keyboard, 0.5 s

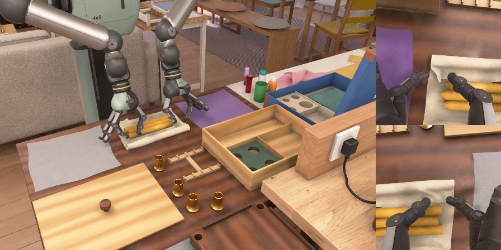R -191 663 959, 18 94 -30, -86 0 -51, 28, tips 0 -24 145, 23 100 131, 0 22 146, -23 101 130. L -26 664 1057, 17 94 -30, -86 -1 -51, 33, tips 0 26 145, 23 -102 129, 0 -24 146, -23 -101 131. Base. Camera 1505, 0 55 84, 100 0 0

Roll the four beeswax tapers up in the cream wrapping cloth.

R> d1 f3 w1 x1 L> f1
